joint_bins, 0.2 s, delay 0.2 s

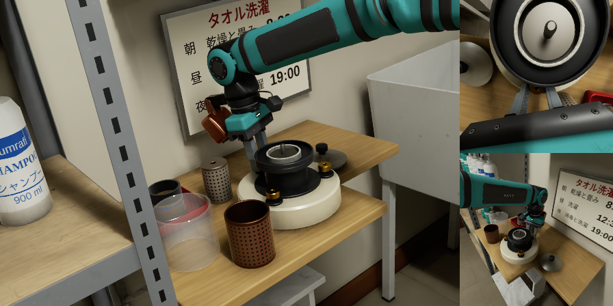R joints -5 17 90 -2 80 -12, 785 58 73, -13 -4 -99, -30 95 0, 31. Camera 59 667 518, 74 -54 -40, -64 -75 -16

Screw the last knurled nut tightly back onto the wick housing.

128 128 128 128 128 128 31
